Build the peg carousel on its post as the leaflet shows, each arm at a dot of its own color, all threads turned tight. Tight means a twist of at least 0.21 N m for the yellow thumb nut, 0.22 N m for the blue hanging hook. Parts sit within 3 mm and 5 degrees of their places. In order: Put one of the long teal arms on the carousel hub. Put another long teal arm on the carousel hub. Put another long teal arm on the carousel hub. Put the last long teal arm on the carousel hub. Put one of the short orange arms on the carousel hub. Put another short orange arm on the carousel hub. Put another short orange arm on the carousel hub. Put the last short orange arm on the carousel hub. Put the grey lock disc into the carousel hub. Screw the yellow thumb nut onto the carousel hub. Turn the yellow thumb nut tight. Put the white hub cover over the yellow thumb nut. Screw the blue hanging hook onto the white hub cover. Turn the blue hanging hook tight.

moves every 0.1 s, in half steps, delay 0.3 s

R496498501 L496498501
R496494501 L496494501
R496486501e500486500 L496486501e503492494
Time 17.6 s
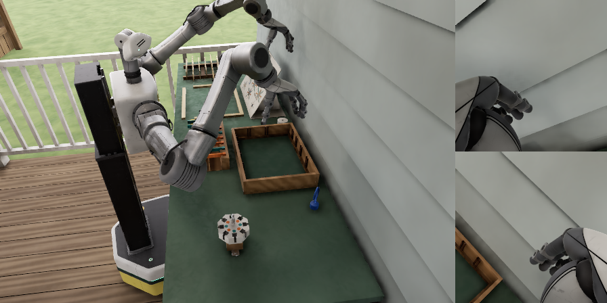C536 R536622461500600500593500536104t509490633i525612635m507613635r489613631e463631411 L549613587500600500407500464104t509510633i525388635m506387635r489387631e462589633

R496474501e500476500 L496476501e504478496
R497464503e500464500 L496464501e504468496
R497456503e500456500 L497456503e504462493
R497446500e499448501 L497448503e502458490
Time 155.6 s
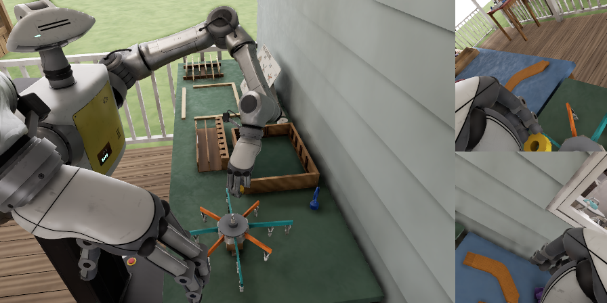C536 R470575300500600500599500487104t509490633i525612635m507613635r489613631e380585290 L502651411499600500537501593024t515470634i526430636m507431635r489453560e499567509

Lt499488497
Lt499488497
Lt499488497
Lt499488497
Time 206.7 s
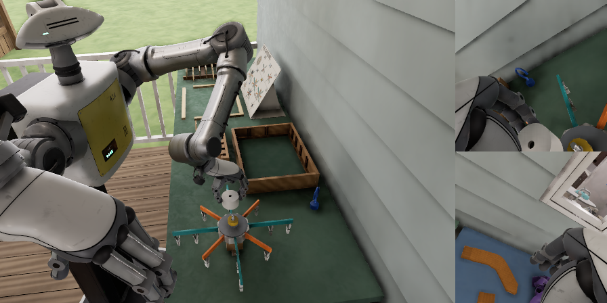C536 R465575299500600500599500483104t509490633i525612635m507613635r489613631e377584293 L495667419500600500406500465044t513481634i526420635m507420635r489454560e499570476

L505518462t500488498
L505532465t500488498
L503538480499500501500t500488498
L500534497t500488498
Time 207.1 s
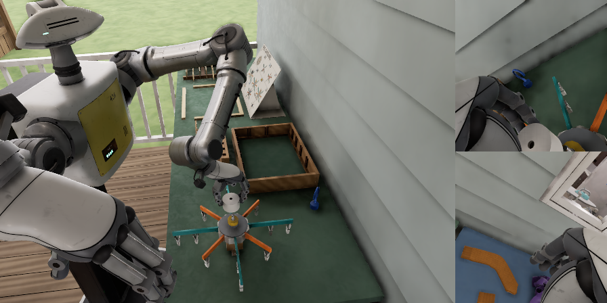C536 R465575299500600500599500483104t509490633i525612635m507613635r489613631e377584293 L496668414500600501406500465044t513481634i526420635m507420635r489454560e498573471

L498520504t500488498
L498508504t500488498i499506499
L497506503t500488498
L497508500t500488498
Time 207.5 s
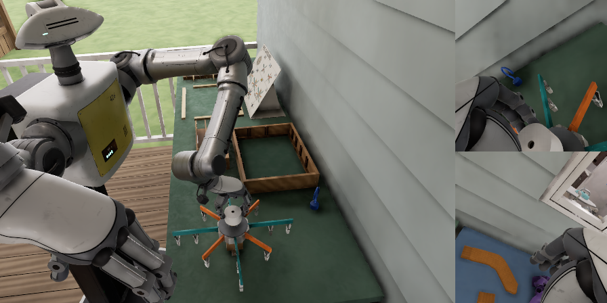C536 R465575299500600500599500483104t509490633i525612635m507613635r489613631e377584293 L497675410499600501406499465044t513481634i526420635m507420635r489454560e498578468

L499510501t500488498
L500510503t500488498
L498510504t500488498
L498510504t500488498
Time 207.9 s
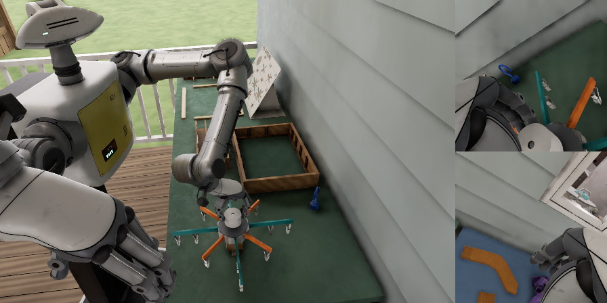C536 R465575299500600500599500483104t509490633i525612635m507613635r489613631e377584293 L497678410499600500406499465044t513481634i526420635m507420635r489454560e498579468

L497508503t500488498
L499506501t500488498
L499502501t500488498
Lt500488498
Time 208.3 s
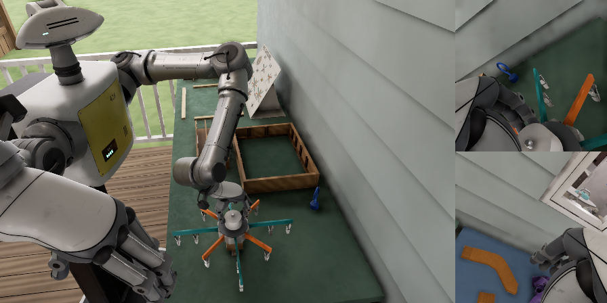C536 R465575299500600500599500483104t509490633i525612635m507613635r489613631e377584293 L497680410499600500406499465044t513481634i526420635m507420635r489454560e499581467

Lt500487498
Lt500487498
Lt500491499i499504500m500504500
Lt500497500i500501500m500501500
Lt500501500i500500499m500500499
Li500499500m500499500
Lt500501500m500499500
Li500499500m500499500
Lt500503500i500497500m500497500
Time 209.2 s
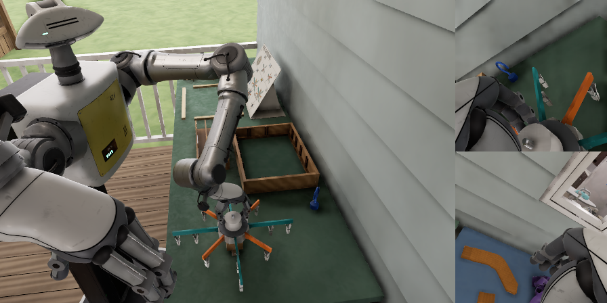C536 R465575299500600500599500483104t509490633i525612635m507613635r489613631e377584293 L497681410499600500406499465047t513483634i526419635m507419635r489454560e499582467

Lt499506500i500493500m500493500r500501503
Lt499505500i500493500m500493500r500501506
Lt500502500m500495500r500501506
Lr500501506
Lr500501505
L499496501r500501504
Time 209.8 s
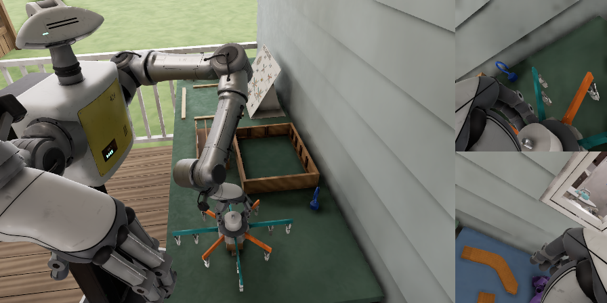C536 R465575299500600500599500483104t509490633i525612635m507613635r489613631e377584293 L497681410499600500406499465060t512488634i526412635m507412635r489455565e499582467

L497484503r500501502
L498468504
L501452504
L507442507
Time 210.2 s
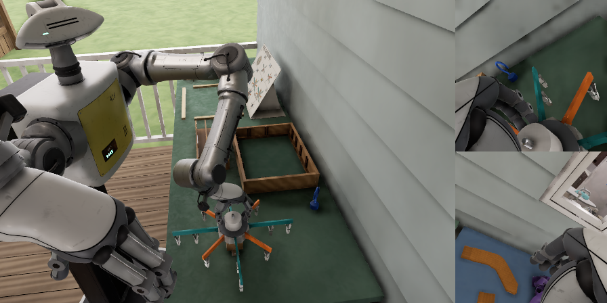C536 R465575299500600500599500483104t509490633i525612635m507613635r489613631e377584293 L497681410499600500406499465061t512488634i526411635m507411635r489456570e499582467

L528446518
L547456530
L546468531
L533482524
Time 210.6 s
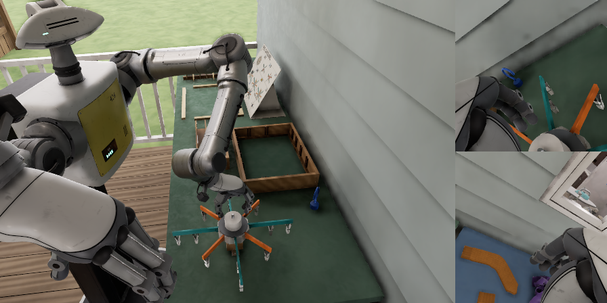C536 R465575299500600500599500483104t509490633i525612635m507613635r489613631e377584293 L497672411499600500406499465061t512488634i526411635m507411635r489457571e498575470

L517492512
L504496504
hold
hold
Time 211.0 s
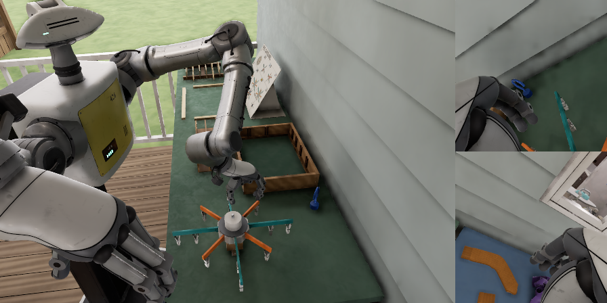C536 R465575299500600500599500483104t509490633i525612635m507613635r489613631e377584293 L507665416499600500406499465061t512488634i526411635m507411635r489457571e500570479

hold
Lt500503500i500496501m500498500r500500501
Lt498509501i499492502m500493501r500502514
Lt497517500i499484501m500485501r498489542
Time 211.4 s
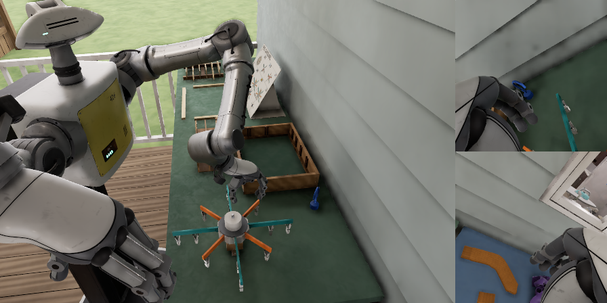C536 R465575299500600500599500483104t509490633i525612635m507613635r489613631e377585293 L508664416499600500406499465061t512488634i526411635m507411635r489457571e500570480

Lt497517499i499485499m499481500r497458556
Lt498512498i499489498m499485499r498433540
Li500494498r500444514
Lr502475501
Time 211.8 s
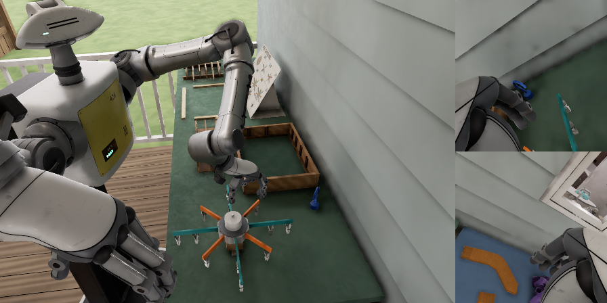C536 R465575299500600500599500483104t509490633i525612635m507613635r489613631e377585293 L508665416499600500406499465081t511498635i525400637m507402636r489458592e500570480

Lr502491499
L501498504t501496501i500503501m500502500r501501499
L518500513t501492501i500507501m500506500r500505499
L540502525t502490500i500510500m500509500r500509500
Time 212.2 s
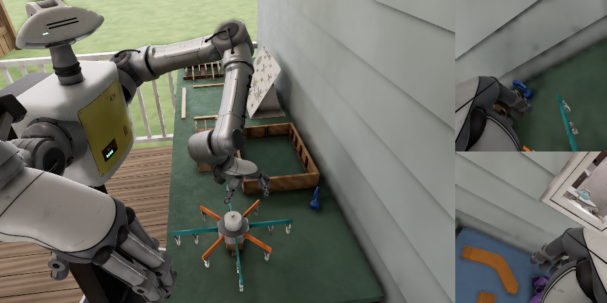C536 R465575299500600500599500483104t509490633i525612635m507613635r489613631e377585293 L508665416499600500406499465104t509510633i525388635m506388635r488390632e500570480

L564504539t502490500i500510500m500510500r500509500
L583504551t502490500i500510500m500510500r500510500
L597504560t501495500i500505500m500505500r500504500
L603504563t501496500i500504500m500505500r500504500
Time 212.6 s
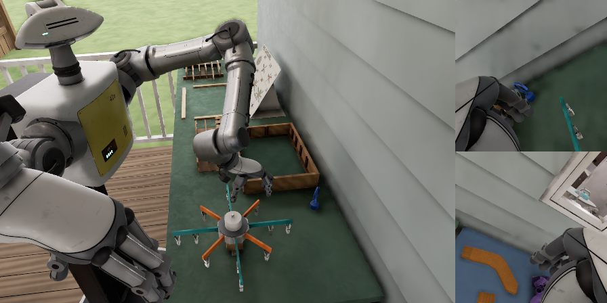C536 R465575299500600500599500483104t509490633i525612635m507613635r489613631e377584293 L514665420499600500406499465087t510500634i525398635m506395635r488397632e501570486

L604502561t500497500i500501500m500501500
L604504561500500497500t500492500i500504500m500503500
L604508561t500500501i500501500
L600514560t500502500
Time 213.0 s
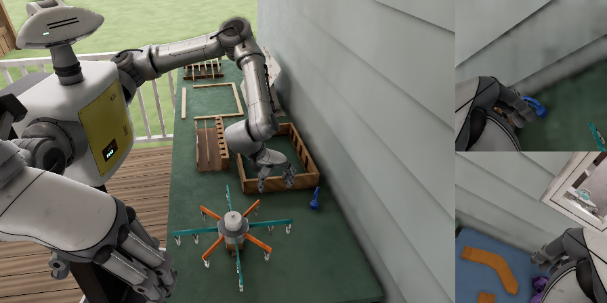C536 R465575299500600500599500483104t509490633i525612635m507613635r489613631e377585293 L533666431498600500406499465073t512493634i525405636m506403635r489403631e503572497

L586530551
L568548540i500499500
L537552522
L510544507
